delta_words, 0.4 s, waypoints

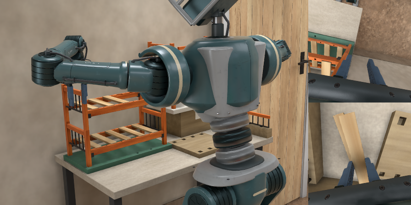R 313 549 1874, 0 100 1, -49 1 -87, 29. L -288 325 1432, -1 100 0, -79 -1 -61, 40. Base. Camera 1406, -1 23 97, 100 4 0

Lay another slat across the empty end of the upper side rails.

R left 75 up 116 near 60 cw 3 close 10 L right 0
